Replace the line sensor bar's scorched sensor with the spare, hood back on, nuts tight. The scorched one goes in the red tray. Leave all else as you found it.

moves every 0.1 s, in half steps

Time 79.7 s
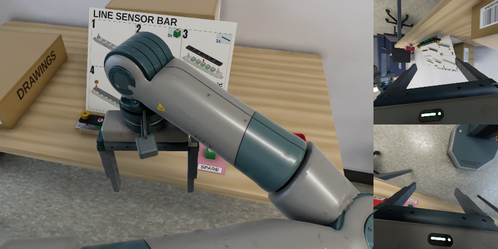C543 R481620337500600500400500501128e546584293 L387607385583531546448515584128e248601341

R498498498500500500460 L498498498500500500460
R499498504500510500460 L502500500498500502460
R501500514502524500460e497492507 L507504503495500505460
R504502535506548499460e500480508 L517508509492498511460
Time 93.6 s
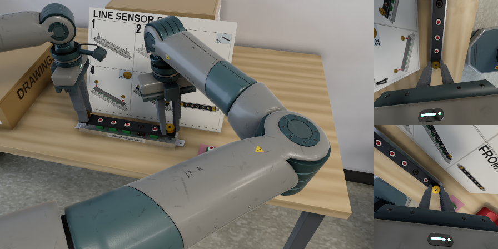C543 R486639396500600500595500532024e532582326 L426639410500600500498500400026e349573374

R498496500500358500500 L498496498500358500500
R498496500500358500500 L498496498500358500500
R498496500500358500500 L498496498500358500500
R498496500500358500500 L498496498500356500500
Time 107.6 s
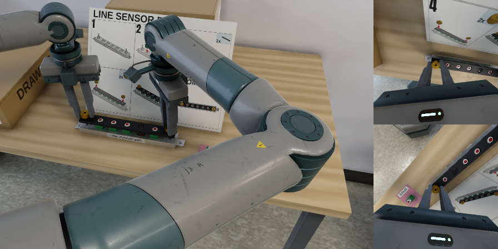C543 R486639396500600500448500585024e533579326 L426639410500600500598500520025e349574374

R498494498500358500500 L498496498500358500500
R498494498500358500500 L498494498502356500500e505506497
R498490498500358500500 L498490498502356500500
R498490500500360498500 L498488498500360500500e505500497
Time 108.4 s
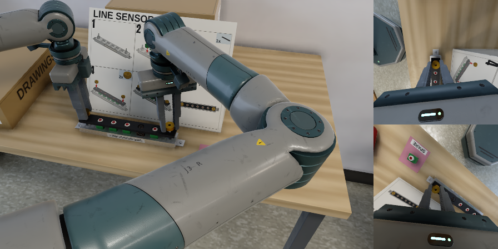C543 R486638396500600500404500473024e533578326 L426638410500600500507500600025e349575374

hold
hold
R498488498 L496490497
R498478498500502500500 L497480495
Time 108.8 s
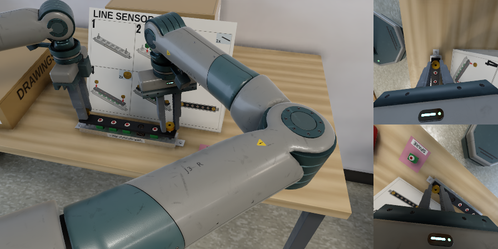C543 R486637396500600500404500472024e533578326 L426637410500600500506500600025e349575374

R497472495500514500500 L492478476500504500500
R496474489500530500500 L488482457500512500500
R495480485500550500500 L486494453500544500500
R495484483500562500500 L489502459500576500500
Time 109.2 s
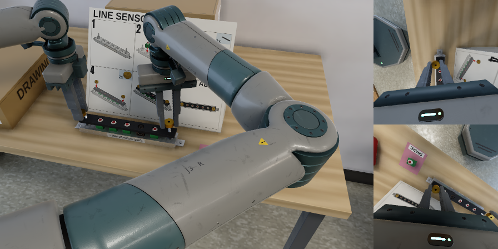C543 R485633395500600500401500486024e533577325 L425634405500600501514499599025e345574375

R495488481500568500500 L493506470500600500500
R493492480500570500500e503494493 L494506477500610500500e491500502
R494496479500572500500 L495506483500614500500e496496501
R494498479500572500500 L495506485500614502500
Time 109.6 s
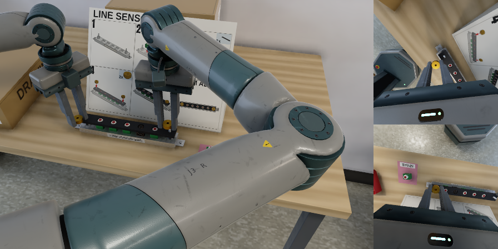C543 R485632392500600500404500527024e534576324 L424636401500600501569499572025e343574375

R494500479500572500500 L494506487498614502500
R493502480500572500500 L496506487498614500500
R493504480498572500500 L496506487500614500500
R493506480498572500500 L494508487500614500500e498500500
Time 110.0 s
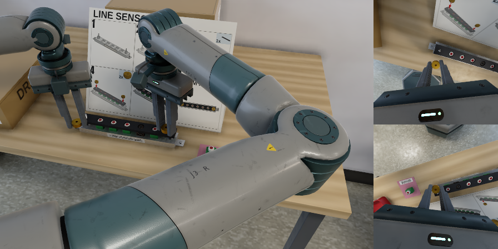C543 R484633389500600500424500565024e535576322 L424637399500600500599500513025e342575375

R493508480500572500500 L494508487500614500500e498500500
R494510479500570500500 L496508489500614500500e500500500
R494514479502570500500 L498510489500614500500e498502500
R494518479500572500500 L498510489500614500500e500502500
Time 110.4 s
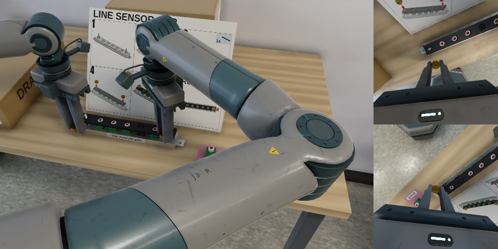C543 R483635386500600500453500588024e536577320 L423639397500600500589500455025e341575375

R495520481500572500500 L496510489500614500500e500504500
R495524481500572500500 L496512489500614500500e498502500
R495532481500568500500 L496514489500614500500
R493538480500562500500 L496518489500612500500
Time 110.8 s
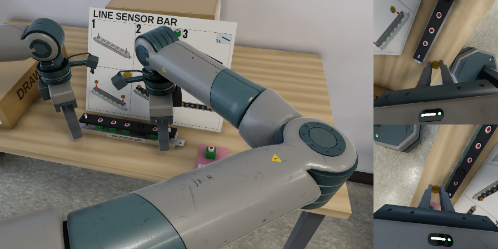C543 R483640383500600500498500600024e537579318 L423642395500600500534500406025e340575376

R495540485500548500500 L498524491500602500500
R496536491500532500500 L497530493500586500500
R497532493500518500500 L497530495500556498500
R499528496 L497528495
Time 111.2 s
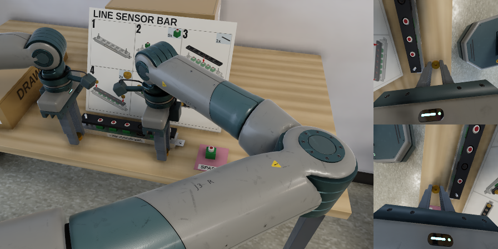C543 R482646381500600499521500598024e537581317 L423647394500600500482500402025e340578375

R498522498502502500500 L498520498
R498514498 L498514498
hold
R498500498
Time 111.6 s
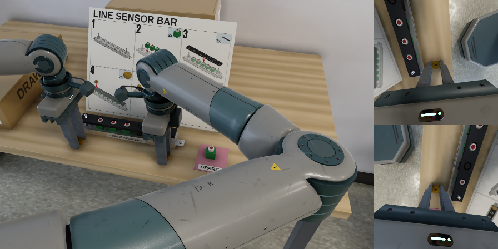C543 R482650381500600500522500597024e538582316 L423650394500600500478500402025e339580375

hold
hold
hold
R498498500500500500522 L498500498500502500521
hold
